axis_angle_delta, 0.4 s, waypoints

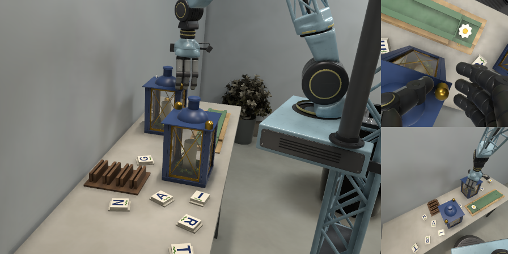R 592 -58 242, -1 1 -100, -60 80 2, 35, tips 0 -30 176, 30 27 178, 0 27 178, -30 28 178. Camera -131 1209 651, 44 -81 -38, -87 -50 7

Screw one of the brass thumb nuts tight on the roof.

position: 1.3 0.5 -0.2; rotation: -0.79 -0.61 -0.03 0.9; gripper: 3.4; thumb: 0.0 0.0 0.0; index: 0.0 0.0 0.0; middle: 0.0 0.0 0.0; ring: 0.0 -0.1 0.0
